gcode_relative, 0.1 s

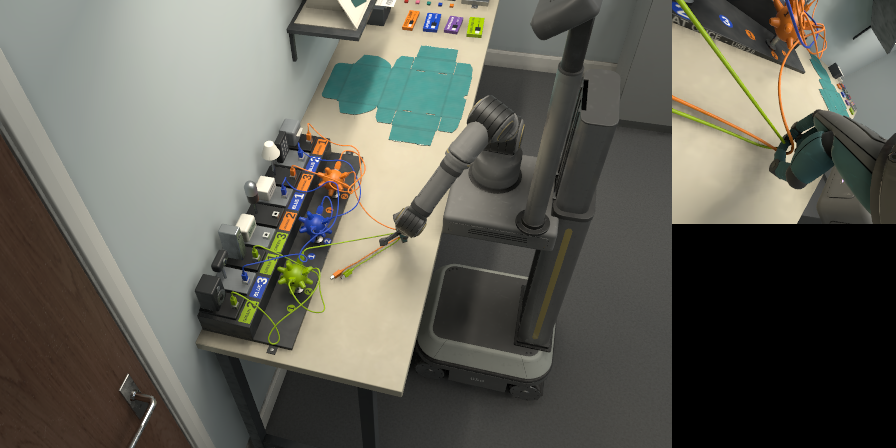R 277 236 26, -10 -5 -99, 45 -89 0, 0, tips 16 32 90, 17 40 90, 5 38 53. Base. Camera 37 1383 1491, 23 -60 -77, -96 -28 -7

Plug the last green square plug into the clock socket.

G91 G1 X-1.1 Y-0.5 Z0.0 A0.0 B0.0 C0.0 S0.4
